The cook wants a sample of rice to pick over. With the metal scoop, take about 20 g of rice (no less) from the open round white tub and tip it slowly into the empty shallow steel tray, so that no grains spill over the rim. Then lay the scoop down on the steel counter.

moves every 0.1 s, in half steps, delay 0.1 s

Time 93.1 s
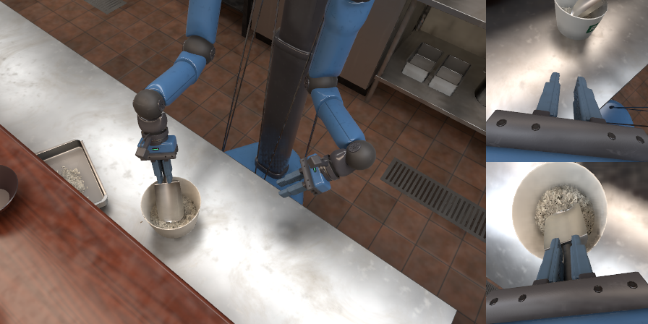C556 R458731384513589457401513498016e477694483 L538723376422561490488500599024e571700459

R501518485473502495500
R502508480477502495500
R501496491475500496500
R500488506472500497500
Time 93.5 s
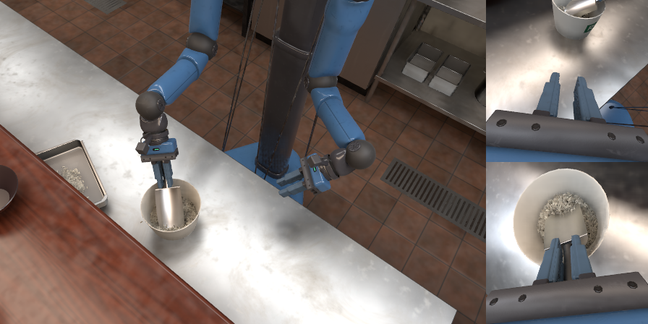C556 R458734382516578440401517496016e478697491 L538723376422561490488500599024e571700459

R499484515469500496500
R498484518468500494500
R498488520470500493500
R498490518470500493500
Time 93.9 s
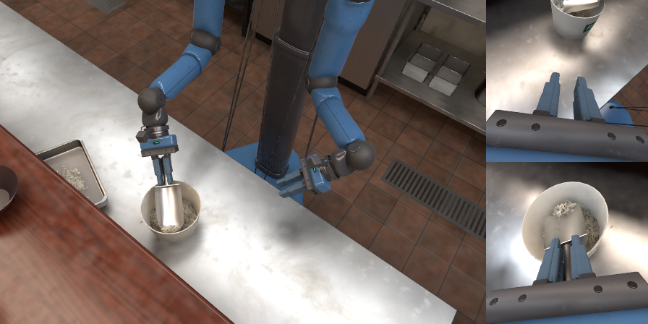C556 R458732384518562424402519492016e481699501 L538723376422561490488500599024e571700459

R497490516469500496500
R497490516469500496500
R496488518470500493500
R495484523470500493500
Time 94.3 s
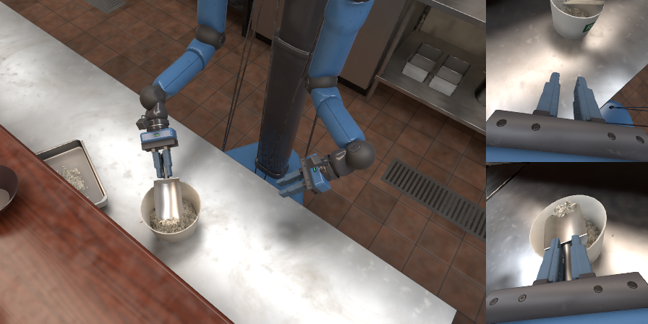C556 R457730388520542412403520487016e484700509 L538723376422561490488500599024e571700459

R486486528473502495500
R472490531475506496500
R457496534482512498500
R445500536487518498500
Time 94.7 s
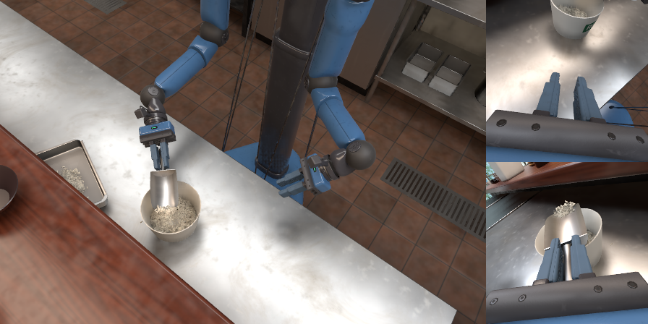C556 R453727393520522405403521485016e487700514 L538723376422561490488500599024e571700459

R438502536490520497500
R436502537495520498500
R436502537497520499500
R436502537497520499500
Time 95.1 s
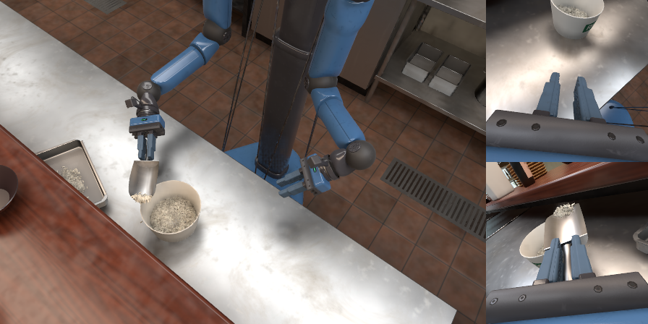C556 R440727402506515401402522497016e490700517 L538723376422561490488500599024e571700459

R436504537499520498500
R436504535502522499500
R436504535502522499500
R436504535503520497500
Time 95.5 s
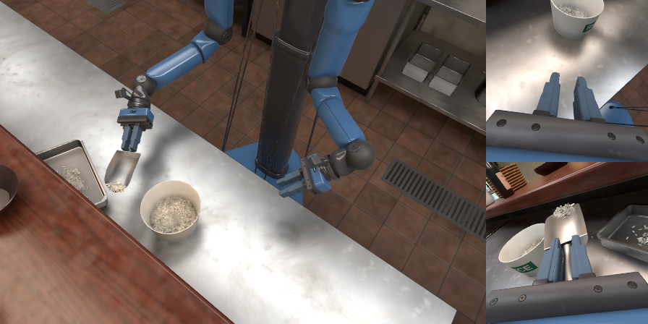C556 R426728410491515402403523512016e491700517 L538723376422561490488500599024e571700459

R434506535505520496500
R433506533506520498500
R435508533506522498500
R436510535505522496500
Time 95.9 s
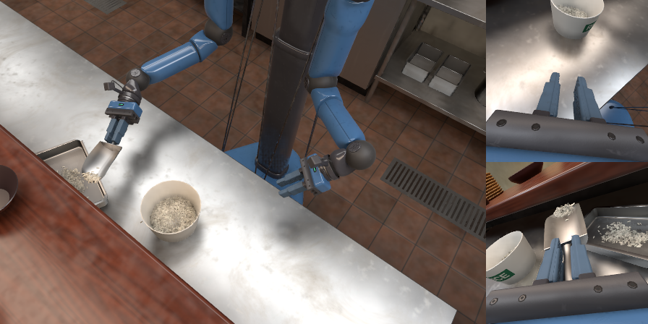C556 R412730417477519405407524528016e490700516 L538723376422561490488500599024e571700459

R436514535507522496500
R437518532507522496500
R446518527505522496500
R457520523505518496500
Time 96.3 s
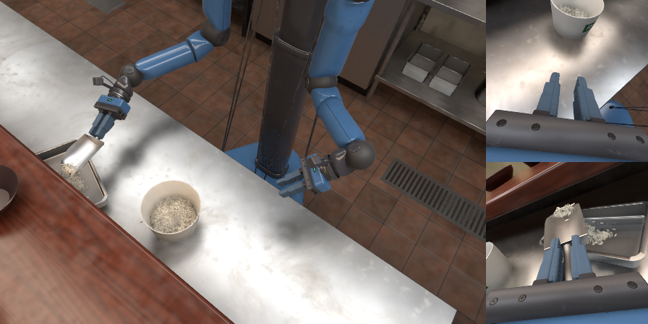C556 R397733425462525411414525544016e488700515 L538723376422561490488500599024e571700459

R472516516503512497500
R484510510502508499500
R493506504500506500500
hold
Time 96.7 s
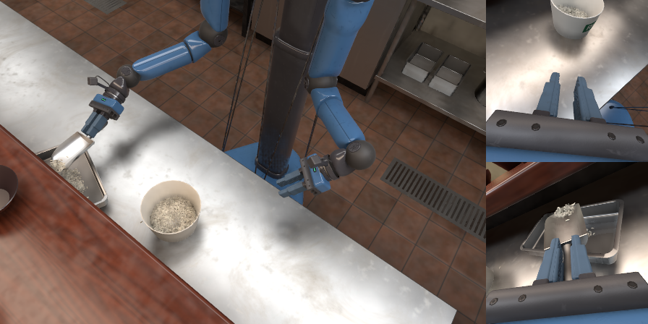C556 R390737428453528416419525553016e486700514 L538723376422561490488500599024e571700459

hold
hold
hold
hold
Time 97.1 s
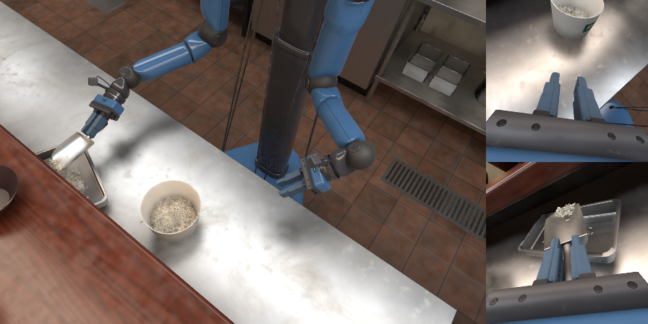C556 R390737429453528417420526554016e486700514 L538723376422561490488500599024e571700459

R502500499504500501500
R500502500509500501500
R498502501518500502500
R499498503527498504500
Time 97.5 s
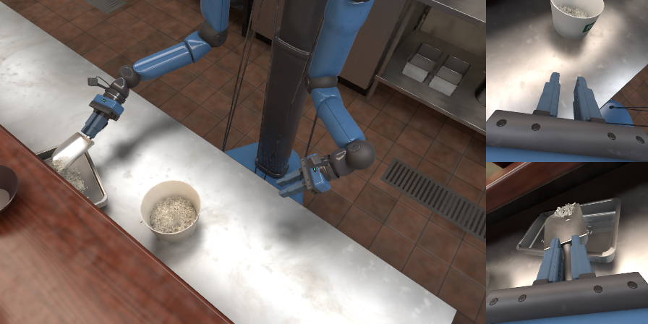C556 R390738429452531418420524555016e486700514 L538723376422561490488500599024e571700459

R496490506531498504500
R492488509532498508500
R492488507532498512500
R493488504530496515500
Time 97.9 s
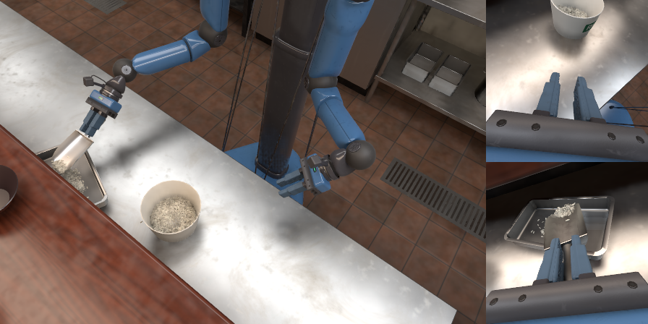C556 R389737430452547426419508558016e486700514 L538723376422561490488500599024e571700459

R495488504530494515500
R496490501529494516500
R497492499525492519500
R501494496524490519500
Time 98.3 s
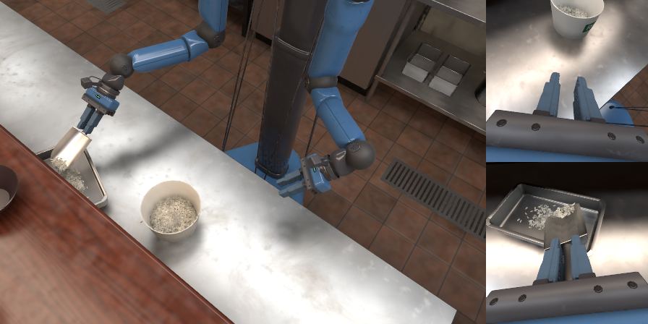C556 R388734430449558437417485554016e484700513 L538723376422561490488500599024e571700459

R501496496524490519500
R501494496522490520500
R499494498520490521500
R501496497517490519500
